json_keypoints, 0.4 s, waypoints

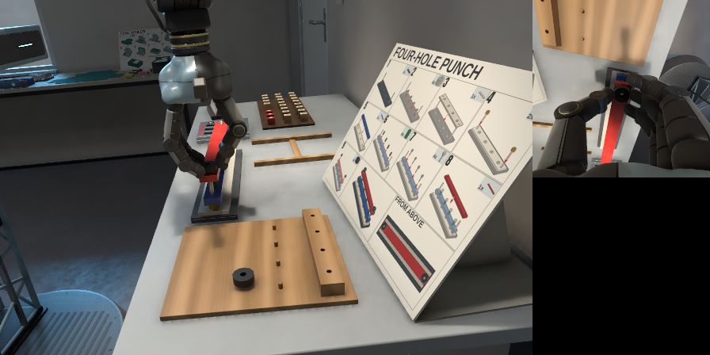R 624 -153 117, 1 0 -100, -98 -21 -1, 24, tips 0 -23 176, 30 17 176, 0 24 179, -30 16 176. Base. Camera 768 -801 360, -7 91 -40, 100 4 -8
{"arm": {"points": [622.9, -153.0, 237.0, 645.2, -148.7, 117.1, 602.1, -158.0, 116.9], "thumb": [0.0, -23.4, 175.8], "index": [30.3, 17.1, 176.4], "middle": [0.0, 23.9, 178.7], "ring": [-30.3, 15.7, 176.1]}, "base": [0.0, 0.0, 0.000]}

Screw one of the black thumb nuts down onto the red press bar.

{"arm": {"points": [619.5, -152.6, 235.6, 643.6, -148.5, 115.7, 597.3, -157.5, 115.4], "thumb": [0.0, -25.2, 176.0], "index": [30.3, 19.6, 176.4], "middle": [0.0, 25.3, 178.8], "ring": [-30.3, 18.2, 176.2]}, "base": [0.1, 0.0, 0.000]}
